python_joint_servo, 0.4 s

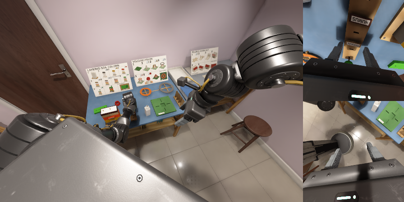R joints 108 9 -86 122 -68 12 -66, 373 35 482, -3 33 -94, 100 8 0, 74. L joints 21 5 18 69 34 -75 -7, 537 480 63, 18 19 -96, -71 70 1, 60. Torso joints 928. Base. Head 28 50. Camera 119 36 840, 57 30 -77, 47 -88 0
right.servo_j([1.887, 0.165, -1.499, 2.130, -1.181, 0.204, -1.150])
right.gripper.move(0.074)
left.servo_j([0.364, 0.094, 0.312, 1.208, 0.593, -1.301, -0.127])
left.gripper.move(0.060)
torso.move(0.928)
base.move(0.000, 0.000, 0.000)
head.move(0.487, 0.871)

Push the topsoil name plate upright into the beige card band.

right.servo_j([1.886, 0.165, -1.499, 2.130, -1.181, 0.205, -1.151])
left.servo_j([0.437, 0.102, 0.391, 1.033, 0.514, -1.239, -0.115])
